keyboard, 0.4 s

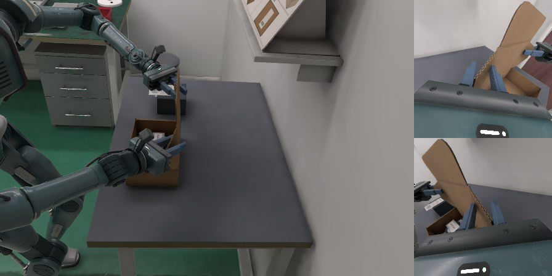R -33 605 721, 67 16 73, 74 1 -68, 32. L -42 605 976, 71 18 -68, -69 0 -72, 31. Base. Camera 1605, 5 63 78, 100 -8 0

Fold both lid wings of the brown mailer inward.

R> a2 f2 s2 e5 x6 L> a3 q5 x6
